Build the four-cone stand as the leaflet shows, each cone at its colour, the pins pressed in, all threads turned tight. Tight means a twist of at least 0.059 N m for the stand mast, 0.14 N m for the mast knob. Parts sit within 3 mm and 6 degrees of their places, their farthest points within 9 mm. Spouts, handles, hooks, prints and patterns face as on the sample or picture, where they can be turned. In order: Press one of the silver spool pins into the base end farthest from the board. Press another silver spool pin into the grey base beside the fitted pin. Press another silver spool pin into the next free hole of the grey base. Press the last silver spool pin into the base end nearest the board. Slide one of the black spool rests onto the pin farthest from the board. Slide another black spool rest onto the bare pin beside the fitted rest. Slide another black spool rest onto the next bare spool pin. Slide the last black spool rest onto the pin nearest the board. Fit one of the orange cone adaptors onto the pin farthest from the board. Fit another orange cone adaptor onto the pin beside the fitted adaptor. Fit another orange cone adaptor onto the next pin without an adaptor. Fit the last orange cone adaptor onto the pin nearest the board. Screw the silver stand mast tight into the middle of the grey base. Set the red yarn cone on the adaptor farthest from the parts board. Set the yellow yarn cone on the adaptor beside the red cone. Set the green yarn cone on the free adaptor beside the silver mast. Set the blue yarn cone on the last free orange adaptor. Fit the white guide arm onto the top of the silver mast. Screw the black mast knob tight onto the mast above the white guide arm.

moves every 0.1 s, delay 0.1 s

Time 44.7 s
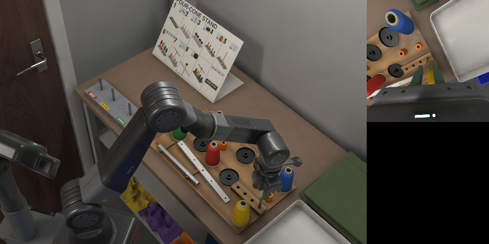C549 R570839466500600500528500404025e492729461

hold
hold
hold
R499508500
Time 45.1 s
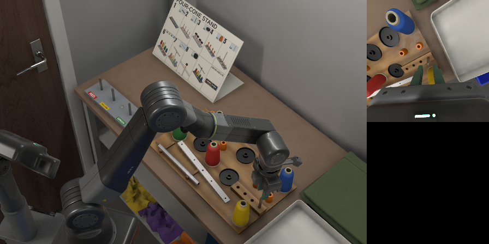C549 R570839467500600500528500404025e492729461

R499517500
R499524500
R499526500
R499522499
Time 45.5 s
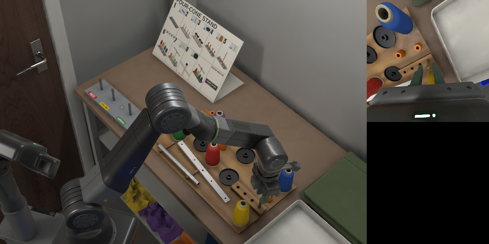C549 R570848467500600500528500404025e496733463

R499514500
R498506500
hold
R499499499
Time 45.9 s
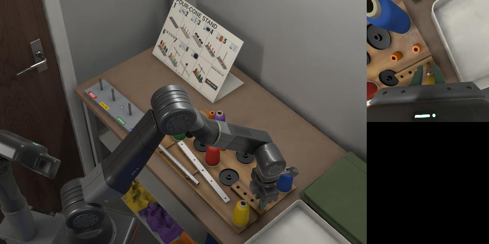C549 R569852467500600500528500404025e498734463

hold
hold
hold
R499499500500500500475
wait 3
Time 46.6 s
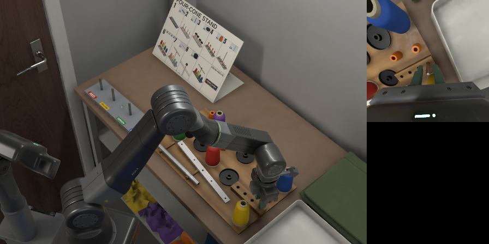C549 R570852467500600500528500404019e498734463

hold
hold
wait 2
R499491500
R498481501
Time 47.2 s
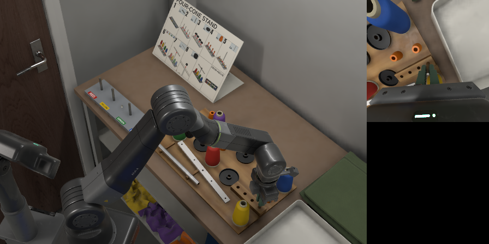C549 R570852467500600500528500404008e498734463

R490472508500497500500
R481470516500492500500
R471476526500489500500
R463486532500488500500
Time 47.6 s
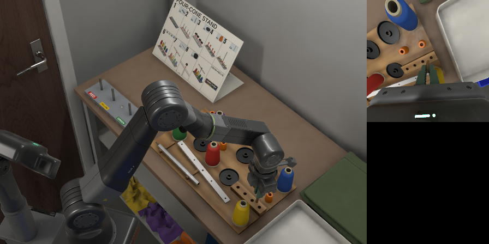C549 R564841471500600500535500406008e488727464

R459493536500488500500
R459496536500487501500
R460498536500487501500
R459498536500488500500
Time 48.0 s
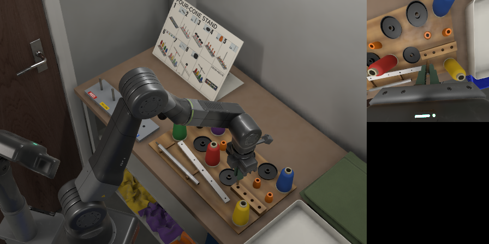C549 R547838487500600500552500415008e476722469

R459498536500488500500
R459498536501487500500
R459499535501487501500
R459499536500487500500
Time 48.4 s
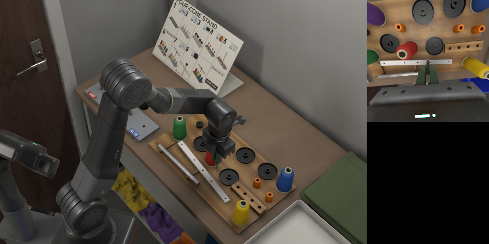C549 R530838502500600500567500426008e465718473

R459499536500488500500
R459499536501488500500
R459499535501487501500
R459499535500487501500
